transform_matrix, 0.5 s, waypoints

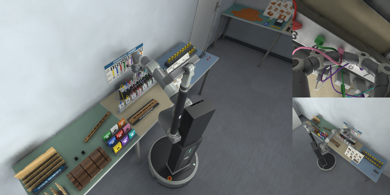R 772 96 152, 4 5 -100, 79 -62 0, 4, tips 0 -15 155, 30 123 159, 0 12 158, -30 123 159. Base. Camera -527 623 1442, 58 -29 -76, -45 -89 0
matrix: 0.618 0.785 0.035 0.772 0.784 -0.619 0.047 0.096 0.059 -0.001 -0.998 0.152; gripper: 0.004; thumb: 0.000 -0.015 0.155; index: 0.030 0.123 0.159; middle: 0.000 0.012 0.158; ring: -0.030 0.123 0.159
base: 0.000 0.000 0.000

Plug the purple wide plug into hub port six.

matrix: 0.619 0.784 0.031 0.772 0.783 -0.620 0.045 0.094 0.054 -0.004 -0.999 0.144; gripper: 0.016; thumb: 0.000 -0.019 0.161; index: 0.030 0.125 0.157; middle: 0.000 0.020 0.163; ring: -0.030 0.125 0.158
